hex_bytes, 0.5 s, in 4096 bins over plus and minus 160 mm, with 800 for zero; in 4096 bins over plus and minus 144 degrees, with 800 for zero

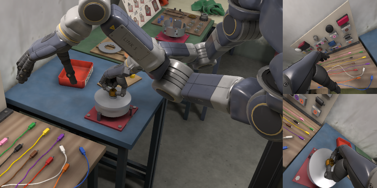R -35 709 977, -1 100 -1, -89 0 46, 10, tips 17 30 107, 17 65 108, 6 44 74, -10 40 66, -22 39 59. L -184 466 692, 0 100 0, 100 0 -8, 96, tips 15 12 123, 21 -106 124, 4 -106 125, -13 -107 122, -28 -104 102. Base. Camera 803, 6 58 81, 100 -9 0

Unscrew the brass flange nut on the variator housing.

80280C7F9801800657FFF81590B78C8356DB76A8007FF7DB8018007D480A80D7D98048027FE800800800000800800800800800800800800800800800800800800800800800800
